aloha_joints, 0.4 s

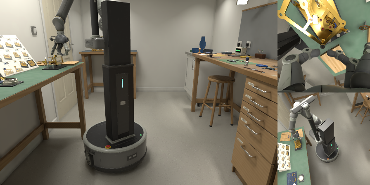R joints -43 21 12 131 -17 34 33, 289 324 975, -1 0 -100, 94 35 0, 18, tips 0 -22 158, 30 124 157, 0 19 160, -30 124 157. Torso joints 841. Base. Camera -1385 684 1130, 79 -54 -30, -57 -82 0
[-0.756, 0.362, 0.217, 2.278, -0.298, 0.598, 0.581, 0.12, 0.000, -0.022, 0.158, 0.030, 0.124, 0.157, 0.000, 0.019, 0.160, -0.030, 0.124, 0.157, 0.841, 0.000, 0.000, 0.000]

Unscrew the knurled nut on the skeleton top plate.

[-0.828, 0.384, 0.222, 2.236, -0.315, 0.623, 0.653, 0.11, 0.000, -0.021, 0.158, 0.030, 0.124, 0.157, 0.000, 0.019, 0.160, -0.030, 0.125, 0.157, 0.841, 0.000, 0.000, 0.000]
